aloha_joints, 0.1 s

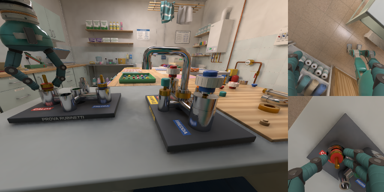R joints 116 29 -83 60 -80 88 -49, 587 -10 944, 1 -3 -100, 24 -97 3, 30, tips 0 -24 145, 12 23 146, -12 23 147. L joints 100 118 -49 124 -56 106 -51, 301 380 1116, 0 0 -100, 0 -100 0, 126, tips 0 75 145, 12 -74 147, -12 -74 147. Torso joints 433. Base. Head -38 20. Camera 176 -57 1010, 74 -58 -34, -62 -79 0
[1.746, 2.052, -0.856, 2.159, -0.971, 1.844, -0.889, 1.00, 0.000, 0.075, 0.145, 0.012, -0.074, 0.147, -0.012, -0.074, 0.147, 2.017, 0.510, -1.454, 1.041, -1.400, 1.536, -0.858, 0.24, 0.000, -0.024, 0.145, 0.012, 0.023, 0.146, -0.012, 0.023, 0.147, 0.433, 0.000, 0.000, 0.000, -0.665, 0.349]

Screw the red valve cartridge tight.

[1.746, 2.052, -0.856, 2.159, -0.971, 1.844, -0.888, 1.00, 0.000, 0.075, 0.145, 0.012, -0.074, 0.147, -0.012, -0.074, 0.147, 2.002, 0.526, -1.427, 1.073, -1.427, 1.534, -1.346, 0.24, 0.000, -0.024, 0.145, 0.012, 0.022, 0.146, -0.012, 0.022, 0.147, 0.433, 0.000, 0.000, 0.000, -0.662, 0.348]
